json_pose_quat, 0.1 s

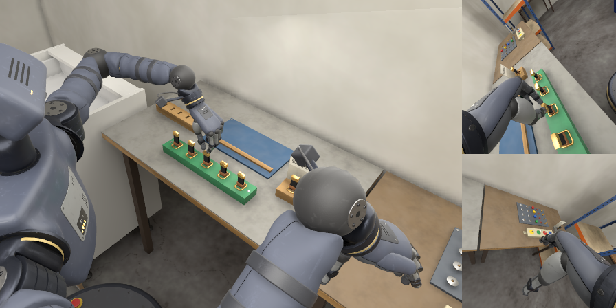R 579 -320 333, 0 0 -100, 100 0 0, 96, tips 15 -12 123, 21 106 124, 4 106 125, -13 107 122, -28 104 102. L 445 269 101, 0 0 -100, -60 80 0, 0, tips 15 -36 124, 16 -58 125, 6 -44 70, -10 -40 63, -22 -39 57. Base. Camera 313 -547 802, 19 73 -66, 97 -22 3
{"right": {"position": [0.579, -0.320, 0.333], "rotation": [0.000, -0.707, -0.707, 0.000], "gripper": 0.096, "thumb": [0.015, -0.012, 0.123], "index": [0.021, 0.106, 0.124], "middle": [0.004, 0.106, 0.125], "ring": [-0.013, 0.107, 0.122], "little": [-0.028, 0.104, 0.102]}, "left": {"position": [0.445, 0.269, 0.101], "rotation": [0.000, -0.314, 0.949, 0.000], "gripper": 0.000, "thumb": [0.015, -0.036, 0.124], "index": [0.016, -0.058, 0.125], "middle": [0.006, -0.044, 0.070], "ring": [-0.010, -0.040, 0.063], "little": [-0.022, -0.039, 0.057]}, "base": [0.000, 0.000, 0.000]}

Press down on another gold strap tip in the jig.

{"left": {"position": [0.428, 0.293, 0.106], "rotation": [0.001, -0.314, 0.949, 0.000], "gripper": 0.004, "thumb": [0.015, -0.033, 0.124], "index": [0.015, -0.059, 0.125], "middle": [0.006, -0.044, 0.072], "ring": [-0.010, -0.040, 0.066], "little": [-0.022, -0.040, 0.059]}}
